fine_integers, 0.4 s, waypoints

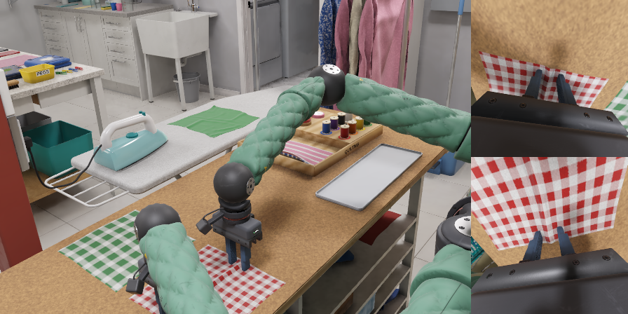R 538 372 13, 0 0 -100, 100 -7 0, 30. L 551 583 13, 0 0 -100, 100 -7 0, 30. Base. Camera -46 1071 706, 58 -70 -42, -79 -61 -5
53803,37155,1313,-22946,-21452,12,3037,55097,58337,1309,22913,21468,-23,3023,0,0,0

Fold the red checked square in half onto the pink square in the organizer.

53801,37164,1157,-22955,-21454,28,1073,55103,58334,1123,22911,21474,-33,1104,1,2,3
